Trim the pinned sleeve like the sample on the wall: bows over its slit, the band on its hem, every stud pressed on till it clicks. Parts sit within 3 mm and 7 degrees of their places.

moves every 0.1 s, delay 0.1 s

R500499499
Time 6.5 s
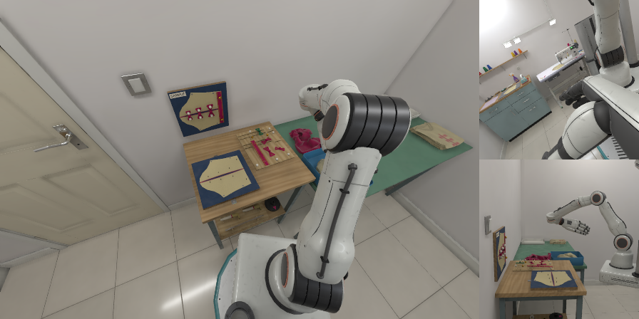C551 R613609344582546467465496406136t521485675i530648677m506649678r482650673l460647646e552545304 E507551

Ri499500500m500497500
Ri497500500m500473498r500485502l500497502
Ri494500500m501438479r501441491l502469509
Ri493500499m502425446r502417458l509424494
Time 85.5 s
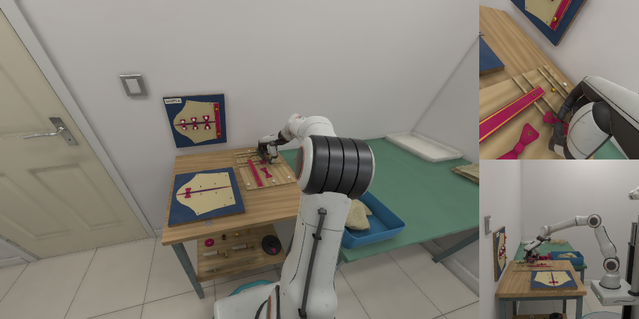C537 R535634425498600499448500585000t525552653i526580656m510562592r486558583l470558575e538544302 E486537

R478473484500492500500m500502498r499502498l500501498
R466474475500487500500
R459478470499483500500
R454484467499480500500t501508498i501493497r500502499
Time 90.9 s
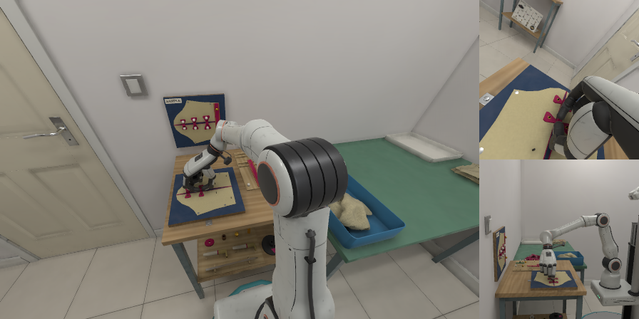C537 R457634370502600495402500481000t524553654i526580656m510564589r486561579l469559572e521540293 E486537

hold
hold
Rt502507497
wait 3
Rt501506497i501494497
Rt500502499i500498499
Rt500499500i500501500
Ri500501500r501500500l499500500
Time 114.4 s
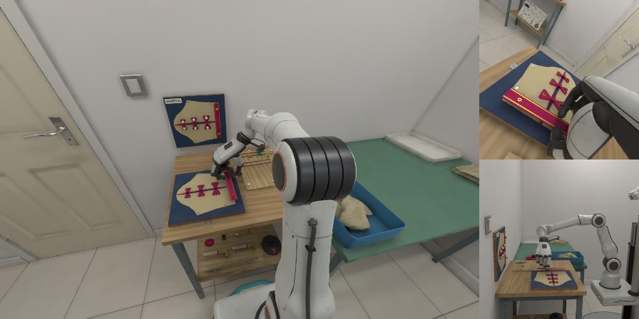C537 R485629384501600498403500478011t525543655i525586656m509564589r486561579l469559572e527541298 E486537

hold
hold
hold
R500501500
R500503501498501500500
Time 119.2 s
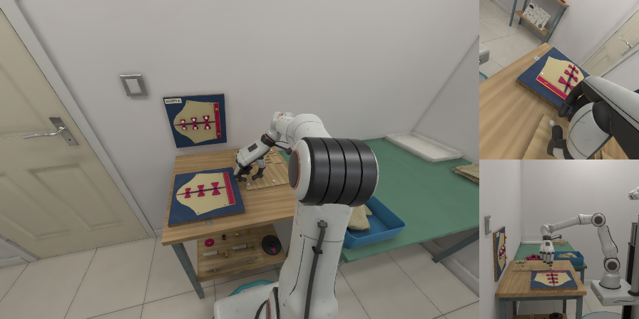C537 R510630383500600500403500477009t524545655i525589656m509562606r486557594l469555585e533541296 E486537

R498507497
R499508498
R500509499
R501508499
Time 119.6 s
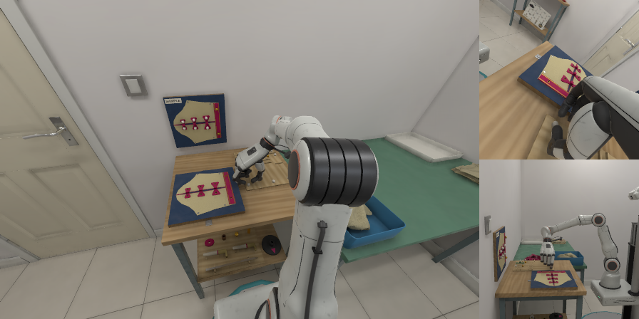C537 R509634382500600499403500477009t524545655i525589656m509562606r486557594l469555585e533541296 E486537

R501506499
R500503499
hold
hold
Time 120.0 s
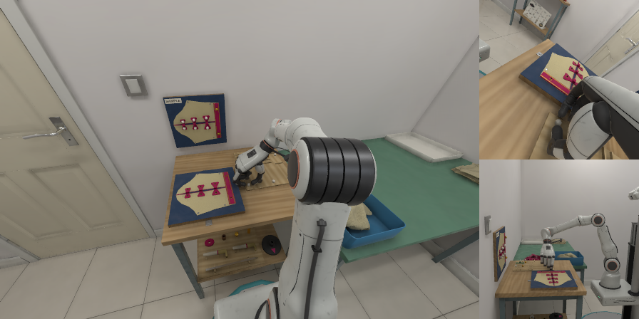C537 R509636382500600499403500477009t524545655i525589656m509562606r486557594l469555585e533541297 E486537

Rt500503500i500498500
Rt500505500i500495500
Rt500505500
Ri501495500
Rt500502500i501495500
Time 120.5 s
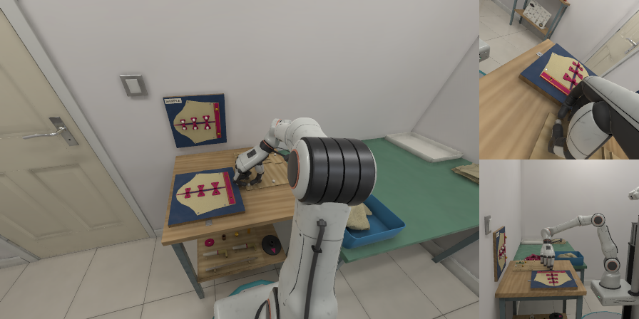C537 R509636382500600500403500477003t525549655i525585657m509562606r486557594l469555585e533541297 E486537

Rt500502500i501495500
Rt500503500i500495500
Rt500500499i500499499
Rt500503498i500497498m500500498r500500498l501500498
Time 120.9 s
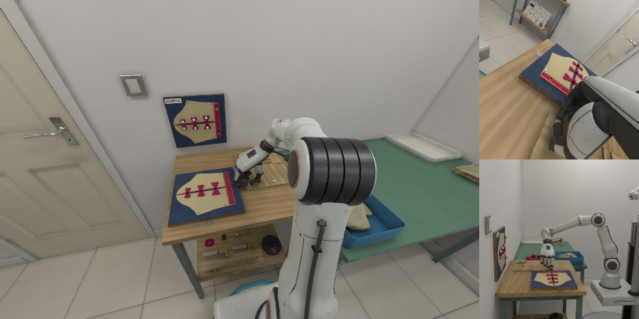C537 R509636382500600500403500477000t524551655i526580657m509562606r486557594l469555585e533541297 E486537

Rm500500496r500501496l501501497
Rt501504499i501496499m500500495r500500496l501501497
Rm500500496r500501496l500501497
Rt501505498i501495498m500500496r500501497l500500497
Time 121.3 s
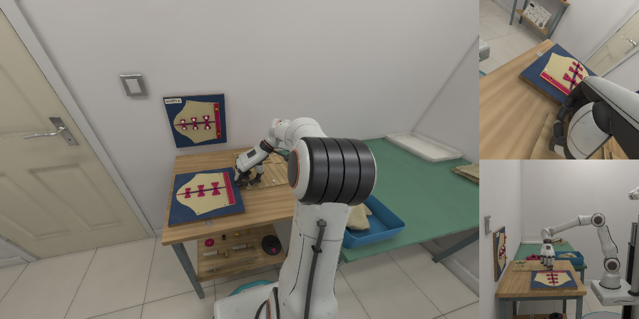C537 R509636382500600500403500477000t524551654i526579657m509562602r486557591l470556582e533541296 E486537

Rt501506497i501494497r500501497l500500497
R501492499t501507497m500500497r500501497
R499483499i501493497m500500497r500501497l501501498
R485476497i501494497m500500496r500501496l501501497
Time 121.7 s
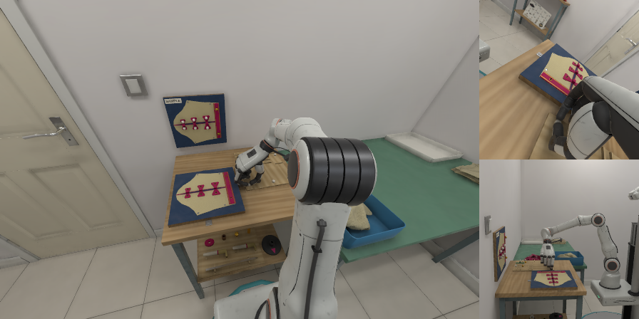C537 R509635381500600500403500477000t525551655i526579657m509562597r486558587l469557578e533541296 E486537

R469475495t500506497m500500496r500501496l501501497
R456476493i501495497m500500496r500501496l500501497
R448480492m500501497l500501498
R446487491t501506497i501494497m500501497r499502498l500501498
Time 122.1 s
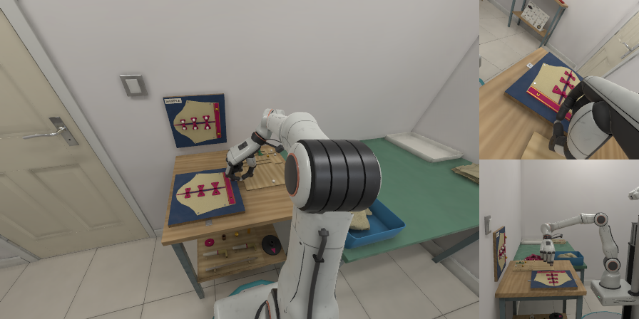C537 R497625380500600500403500477000t524551655i526579657m510562592r486559582l470558574e530539292 E486537

R445491491t501507497i501493496m500501498r499502498
R444495491t501509497i501492496
R444499491t501510496i501491495
R443503491501501502500t502511495i502490494
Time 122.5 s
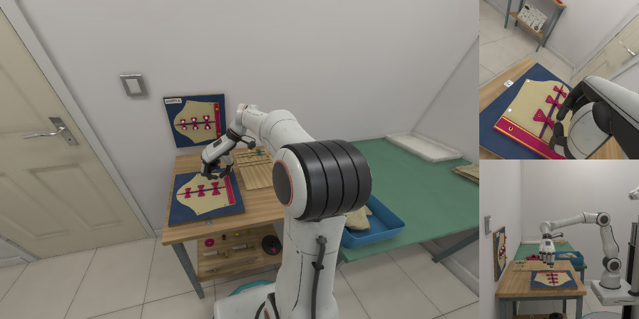C537 R473621376501600499403501477000t524551655i526579657m510563589r485561580l469559572e525539290 E486537

R444506492t502512494i502489493
R453510492i502489494
R461514493
R475515496
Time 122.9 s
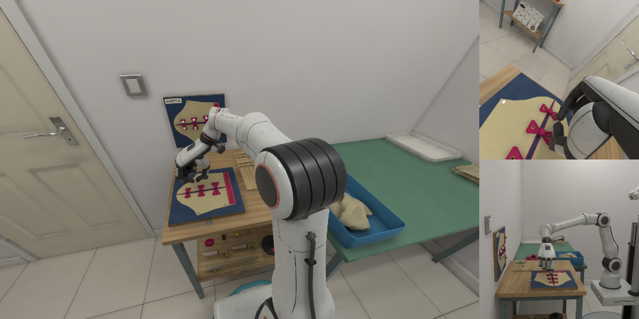C537 R449623372502600499403501478000t524552655i526579657m510564589r485561580l469559572e520540292 E486537

R489513499
R497508500
Rt502510495i502490494
Rt501507497i501493497m500501499
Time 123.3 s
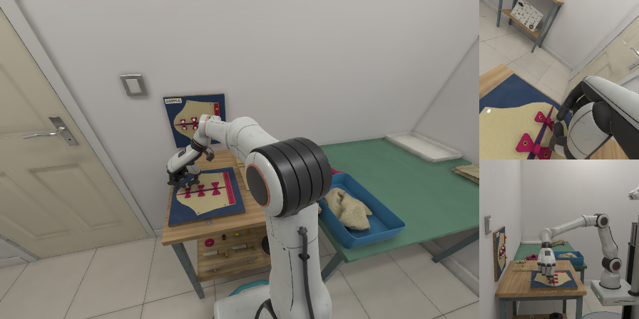C537 R442629371501600500402501478000t524552655i526579657m510564589r485561580l469559572e517541294 E486537

Rt501506497i501495497
hold
hold
hold
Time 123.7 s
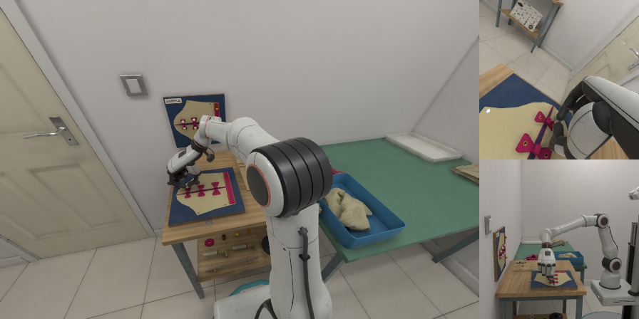C537 R442629372500600500402500478000t524551655i526579657m510564588r485561580l469559572e517541294 E486537

R502499499
hold
hold
R501499500
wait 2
R501501499
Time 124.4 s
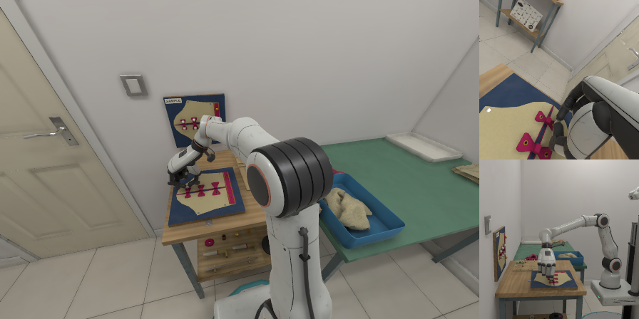C537 R442629372500600500402500478000t524552655i526579657m510564588r485561580l469559572e517541294 E486537

R501503499
hold
R500501499
hold
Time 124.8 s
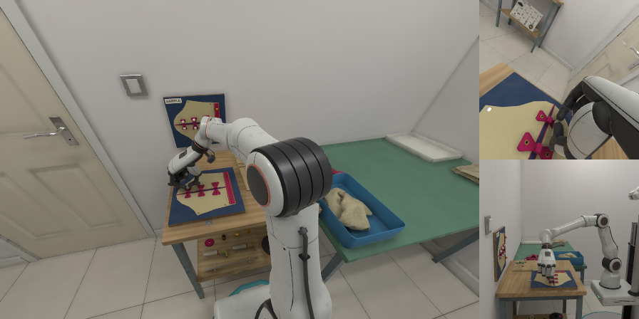C537 R442630372500600500402500478000t524552655i526579657m510564588r485561580l469559572e517541294 E486537

R501501500
R501501500
R501501499
R501501499
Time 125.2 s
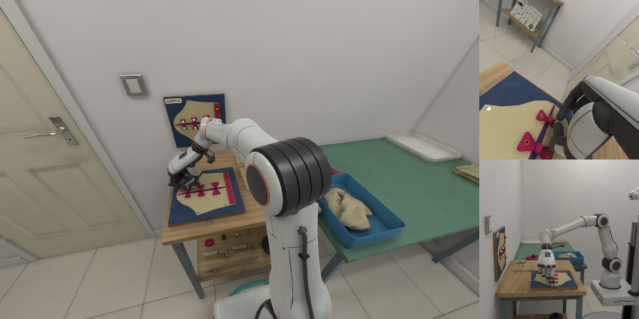C537 R442631372500600500402500478000t524552655i526579657m510564588r485561580l469559572e517541294 E486537

R501501499
R501502499
R501502500
R501503500
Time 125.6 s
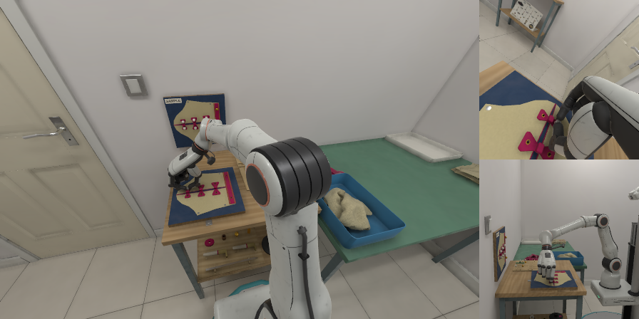C537 R442632371500600500402500478000t524552655i526579657m510564588r485561580l469559572e517541294 E486537

R501503499i501494497
R501499499t501507497i501492497m500500501
Rt501508497i501492496
hold
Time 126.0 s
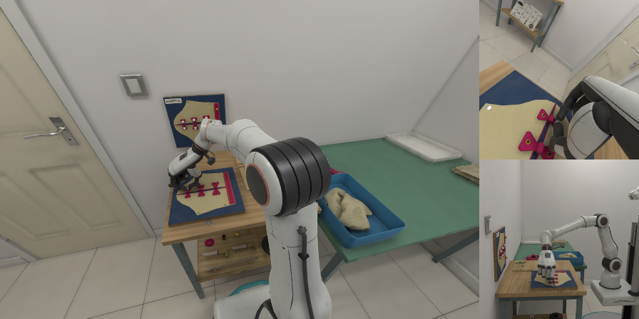C537 R442632372500600500402500478000t524551655i526579657m510564589r485561580l469559572e517541294 E486537

Ri502492496
hold
hold
Rt501507497i501493496
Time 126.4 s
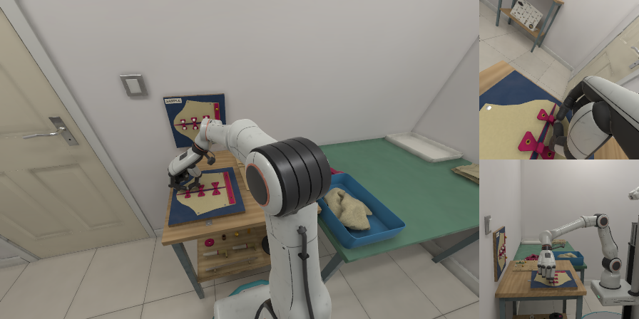C537 R442632372500600500402500478000t524551655i527579657m510564589r485561580l469559572e517541294 E486537

Rt500503499i500497499
R501499499t500499500i500501500
R501497500
R501494500t500498500i500502500
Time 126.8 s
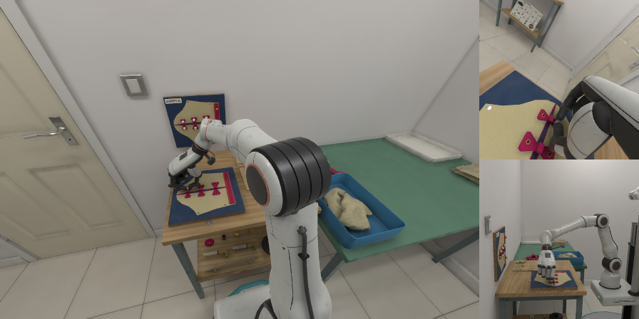C537 R442632371500600500402500478000t524551655i526580657m510565589r485561580l469559572e517541294 E486537

R501493500t501503499i500498499m499497516r500496514l501496512
R502493500t500506498i500495498m499497513r500496512l501497510
R503495500t500502500i500499500m499499512r500498511l501498509
R502496500t500504501i500496501m500501504
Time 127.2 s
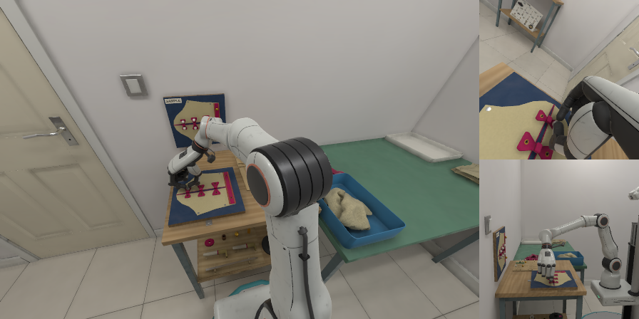C537 R442630372500600500402500478000t524554654i526577656m509561602r486557591l469556582e517541294 E486537

Rt500503501i500496501
R501502500t500504500
R501505499t500501499i500498499
R501505499t500505497i501494496m500500498r500500498l500500498
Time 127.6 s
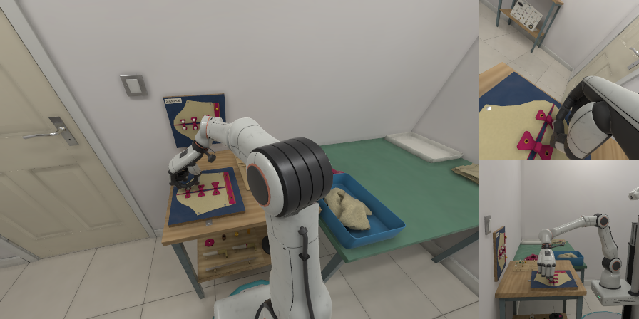C537 R442630372500600500402500478000t524557655i526575657m509562605r486557594l470555584e517541294 E486537

R501506499t500503498i500496498m500500495r500500496l501501496
R502507500r500500496
R502509500t501506498i501494498m500500495r500500496l501501496
R502511499t502510496i502490496m500500496r500500496l500501497
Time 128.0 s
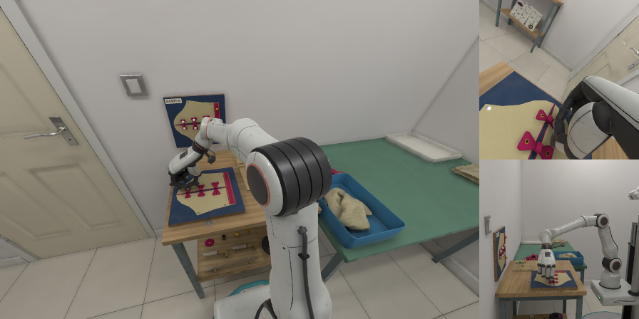C537 R442631372499600500402499478000t524557653i527574655m509562600r486557590l470556581e517541295 E486537

R502513499m500500496r500501496l500501497
R502514500m500500496r500501496l500501497
R502516499m500500496r500501496l500501497
R503519499t501510497m500500496r500501496l500501497
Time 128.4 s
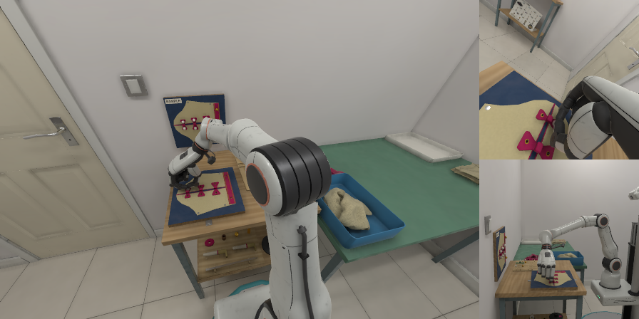C537 R442631372499600500402499478000t525557652i528573654m509562595r486558585l469558576e517541295 E486537

R501500500500500500500m500501496r500501496l500501497
Rr500501497
R501501500500500500500m500502498r499502498
hold
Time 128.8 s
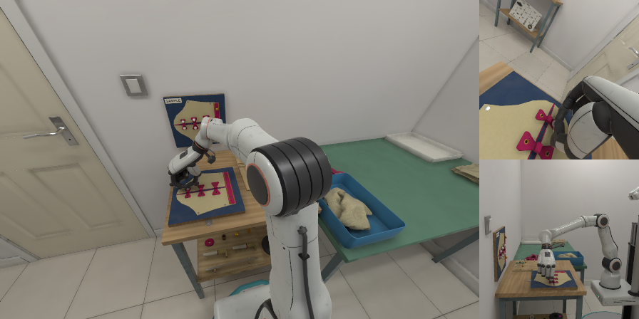C537 R442631372499600500402499479000t524558654i528573655m509563590r486559580l469559573e517541294 E486537

hold
Rr500501499
R502499499
R503487498
R502477499
R501481499
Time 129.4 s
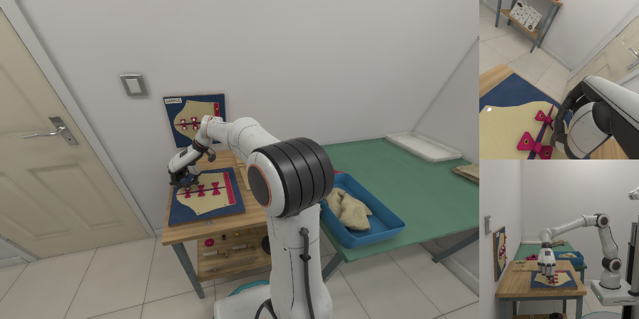C537 R442627372499600500402499478000t524558654i528573656m509564589r486561579l469559573e517541294 E486537

hold
hold
hold
R504491501
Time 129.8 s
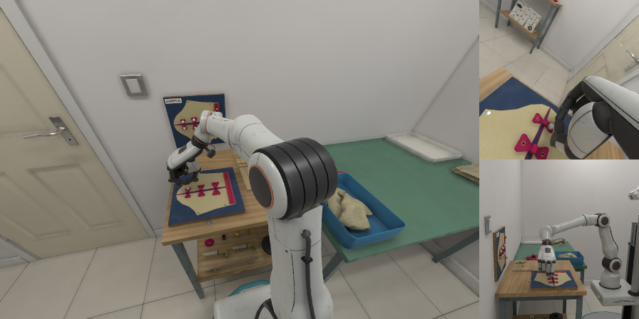C537 R442624372499600500402499478000t524558654i528573656m509564589r486561579l469559573e518540293 E486537

R510482502t501504497i500498497m500499504r500499502l501499502
R524479503t500493500i499509500m500499508r500497509l501498504
R537481505t500486502i498516501m500498514l501497510
R549485507499499499500t500487502l500498506
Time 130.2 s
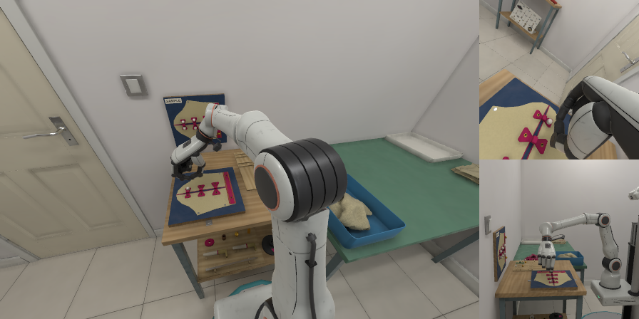C537 R450618373499600500402499478000t525554654i527578655m509563596r486558585l469557576e520540291 E486537

R556491509499499499500t500493500m500499507r500500503
R559495510i499502500r500500503l501500503
R559499509r500500503
R560502509r500500503
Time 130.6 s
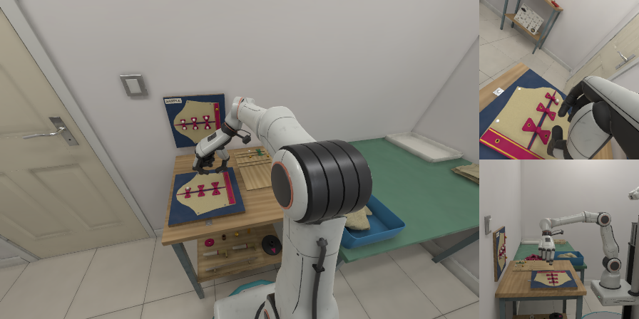C537 R474614377498600500403498478010t524544654i525589657m509561605r486558591l469556583e525539289 E486537

R560504509r500500502l500500501
R560506510r500499502
R558508509t500501500
R559510509
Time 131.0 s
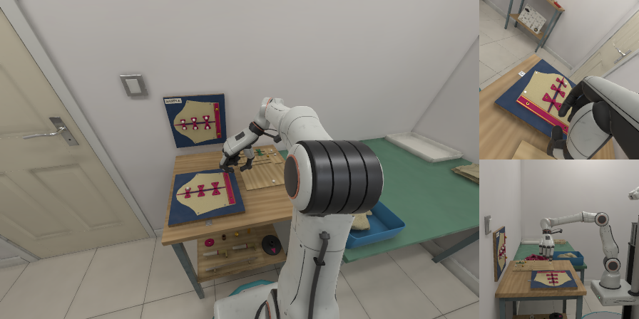C537 R499616382498600500403498478010t524544654i525589657m509561605r486557594l469555584e530539291 E486537

R560511509
R558514510
R555517509
R548518507
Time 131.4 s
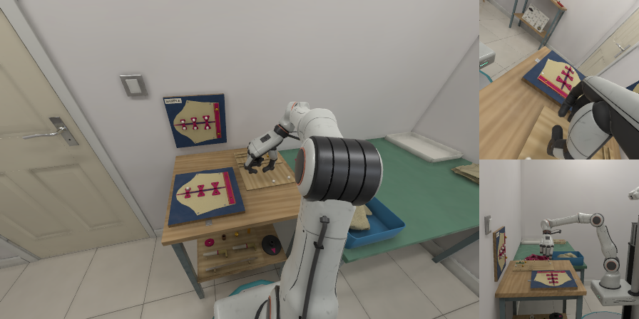C537 R525621386498600500402498478009t524545654i525589657m509561605r486557594l469555584e536542298 E486537

R539518506
R527515504
R516512502
R507506500
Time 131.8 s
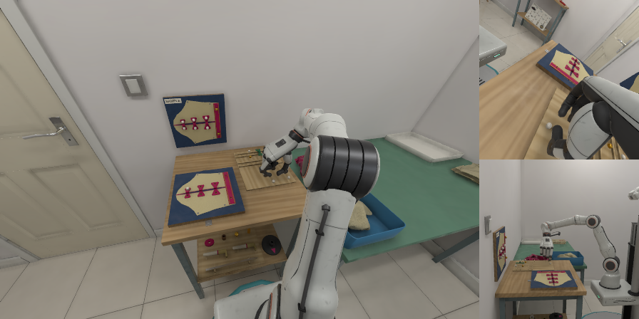C537 R540628389498600500402498478009t524545654i525589657m509561605r486557594l469555584e542545304 E486537

hold
hold
hold
hold
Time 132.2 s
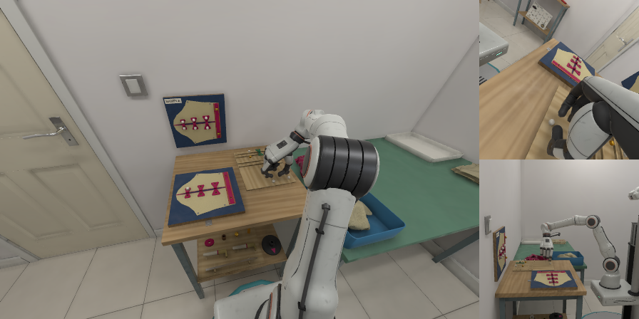C537 R541629389499600500403499478009t524545654i525589657m509561605r486557594l469555584e543545305 E486537

hold
R499499499
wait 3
R498502497
R496505496500500499500
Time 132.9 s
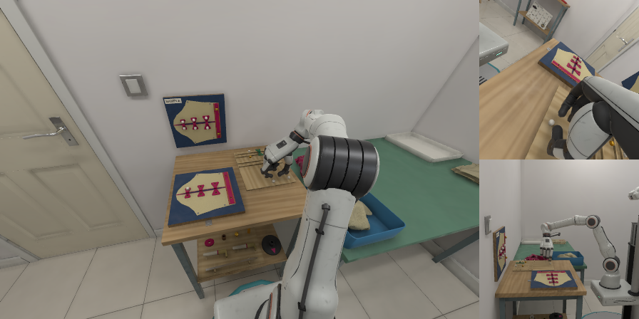C537 R540629389500600500403499478009t524545654i525589657m509561605r486557594l469555584e543545305 E486537

R497507496
R498508497
R499508498
R499508499
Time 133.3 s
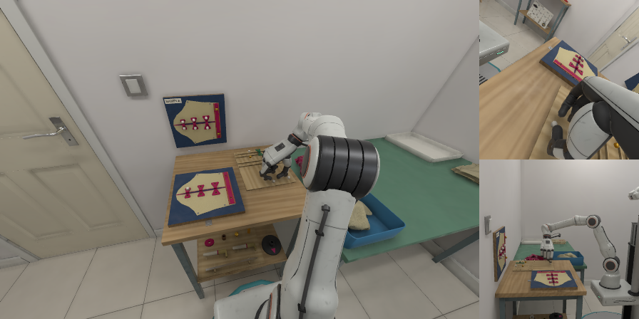C537 R539632388501600500403500478009t524545654i525589657m509561605r486557594l469555584e542545304 E486537

R500508499
R500506499
R500503499
hold
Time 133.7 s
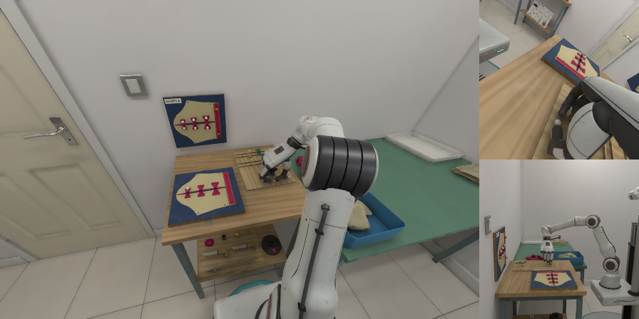C537 R539636387500600499403500478009t524545654i525589657m509561605r486557594l469555584e542545305 E486537

hold
Rt500502500i500498500
Rt500504500i501496500
Ri501496500
Rt500503500i501496500
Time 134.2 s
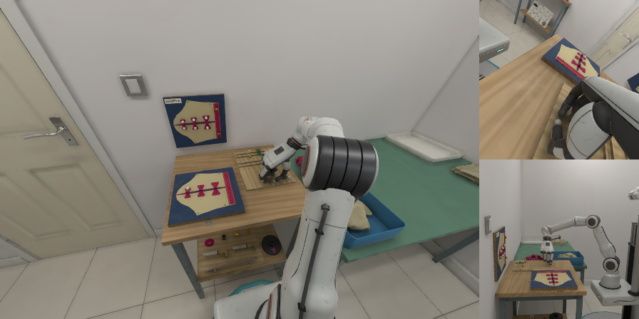C537 R539636387500600500403500478006t525547654i525588657m509561605r486557594l469555584e542545305 E486537

Rt500502500i500496500
Rt500502500i500496500
Rt500503500i500496500
Rt500503500i501496500
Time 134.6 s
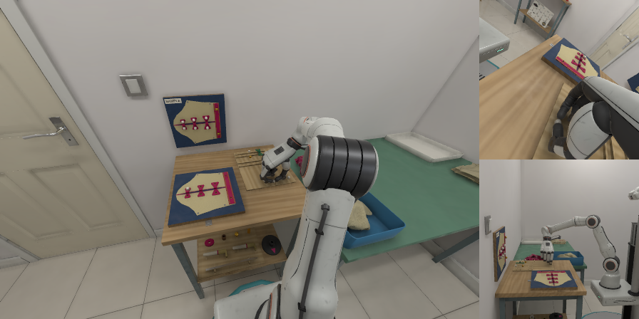C537 R539636387500600500403500478001t525550654i526582657m509561605r486557594l469555584e542545305 E486537

Rt500504500i501495500
Rt500502499i500497498m500500499r500500499
Rt500502498i500497497m500500497r500501497l501500498
Rt500504498i500495497m500500496r500500496l501501497
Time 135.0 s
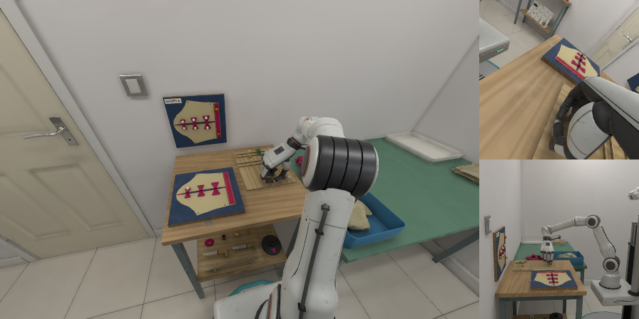C537 R539636387500600500403500478000t524551655i526580657m509562605r486557593l469555584e542545305 E486537

Rm500500496r500501496l501501497
Rt501506498i501495498m500500496r500501497l500501497
Ri501494498m500500496r500501497l500501497
R500498499t501507497m500501497r500501497
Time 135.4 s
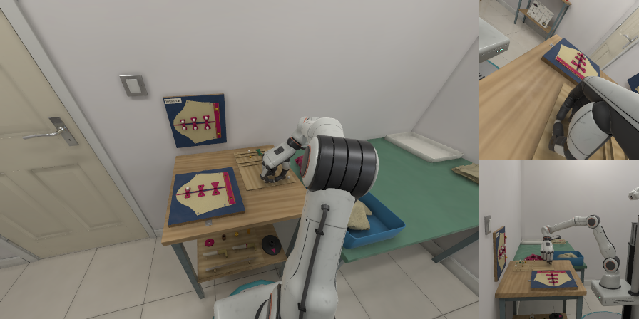C537 R539636387500600500403500478000t524551655i526579657m510562599r486558589l470557580e542545305 E486537

R500491499i501493497m500501497r500501497l500500498
R497482499
R482475497t501509496i502492495m500500497r499501497l500500498
R465473494
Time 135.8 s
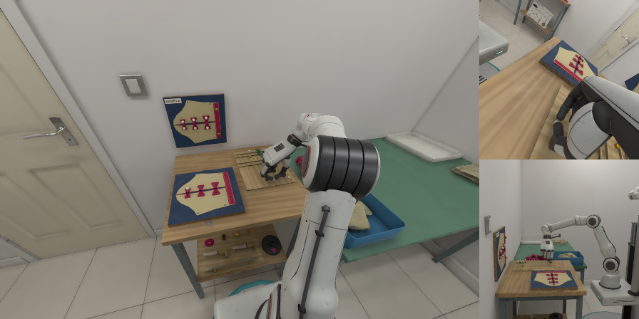C537 R538631387500600500403500478000t525551655i526579657m510563596r486559585l469557577e542545304 E486537

R451475492t501510496i502491495m500500498r500501498l501501498
R445480491i502490495m500500498r500501498l501501498
R441485491t501511495m500501498r500501498
R441489491i502489494m500501498r500501498l500501498
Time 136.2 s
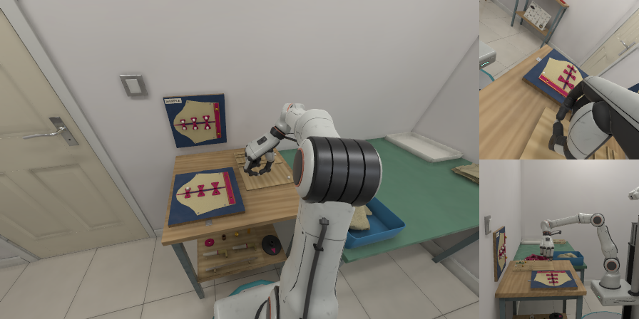C537 R516622384501600500403501478000t525552655i527579657m510563593r486560582l469558575e535541297 E486537

R441494491
R441497491t501512494i501488493m500500498r500501498
R440499491
R441502491
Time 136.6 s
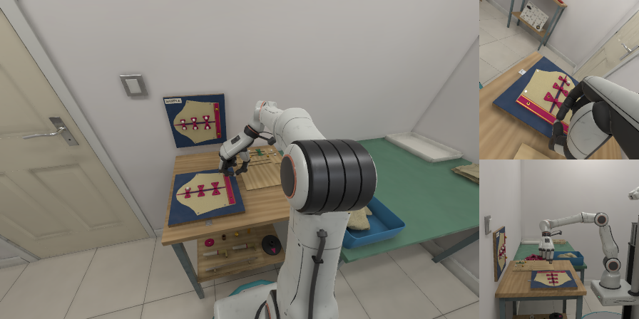C537 R490619380502600499403502477000t525552655i526579657m510564590r486561580l469559573e529539292 E486537

R440505491
R443509491
R450513493
R461515494
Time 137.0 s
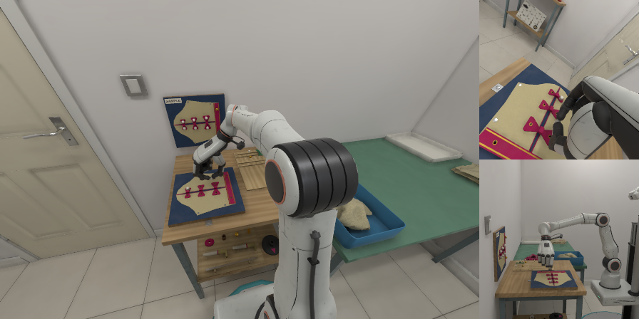C537 R465623377502600499403502477000t525552655i526579657m510564590r486561580l469559573e524540292 E486537

R476516496
R488514498
R496508499
Rt501510495i502490494m500501499r499501499l500500499
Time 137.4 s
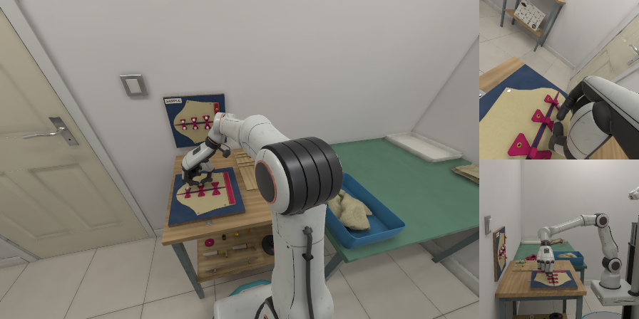C537 R455629375502600499403501477000t525552655i526579657m510564590r486561580l469559573e520541294 E486537

Rt500507497i501493496
Rt500506498i501494497
R501500500
Rt500506497
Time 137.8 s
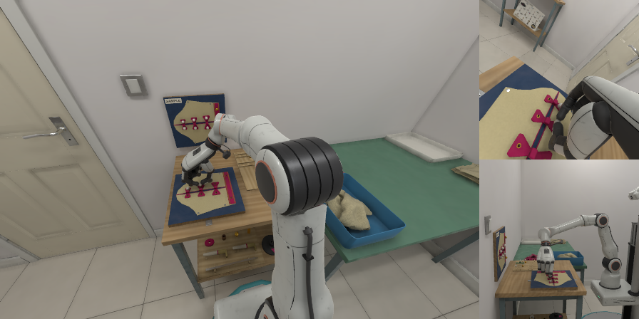C537 R455629375501600499403501478000t525552655i526579657m510564589r485561579l468559572e520541294 E486537

R502500500
hold
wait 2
R501500500
R500501501
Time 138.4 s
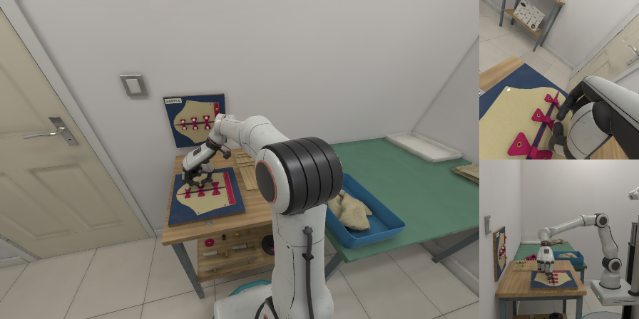C537 R455629375501600499403501478000t525552655i526579657m510564589r485562579l468559572e520541294 E486537

R500502501
R500502500
R501502499
R501501499
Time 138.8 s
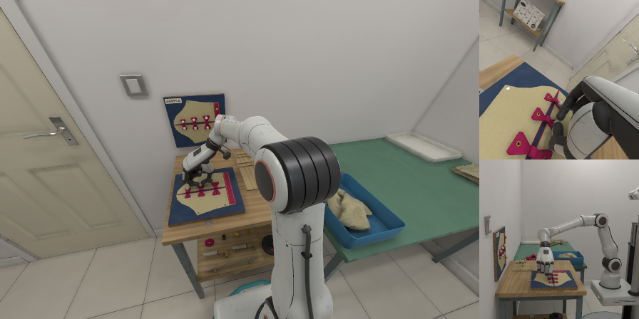C537 R455631376501600499403501478000t525552655i526579657m510564589r485562579l468559572e520541295 E486537

R501501500
R501501500
R501502499
R501502499
